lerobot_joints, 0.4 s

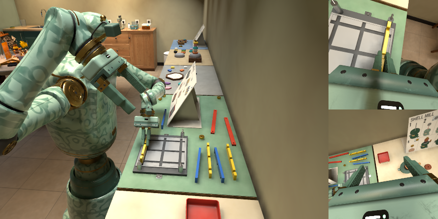R joints 32 94 32 116 -126 123 -15, 395 -448 441, 68 -2 -73, -1 -100 2, 110. L joints 67 20 -83 122 -145 75 -13, 332 -91 54, 1 -62 -79, -100 -1 0, 9. Torso joints 280. Base. Camera 521 -925 652, -11 89 -45, 99 11 -2
{"right_j1.pos": 32.2, "right_j2.pos": 93.5, "right_j3.pos": 31.8, "right_j4.pos": 116.0, "right_j5.pos": -125.7, "right_j6.pos": 122.9, "right_j7.pos": -14.9, "right_grip.pos": 100, "left_j1.pos": 66.6, "left_j2.pos": 20.5, "left_j3.pos": -83.0, "left_j4.pos": 121.8, "left_j5.pos": -145.3, "left_j6.pos": 74.9, "left_j7.pos": -13.3, "left_grip.pos": 9, "t1.pos": 279.7, "forward.pos": 0.0, "left.pos": 0.0, "turn_left.pos": 0.0}

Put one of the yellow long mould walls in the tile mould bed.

{"right_j1.pos": 32.2, "right_j2.pos": 93.5, "right_j3.pos": 31.8, "right_j4.pos": 116.0, "right_j5.pos": -125.7, "right_j6.pos": 122.9, "right_j7.pos": -14.9, "right_grip.pos": 100, "left_j1.pos": 66.0, "left_j2.pos": 20.6, "left_j3.pos": -83.4, "left_j4.pos": 121.3, "left_j5.pos": -145.7, "left_j6.pos": 74.2, "left_j7.pos": -13.5, "left_grip.pos": 0, "t1.pos": 279.8, "forward.pos": 0.1, "left.pos": -0.2, "turn_left.pos": 0.0}
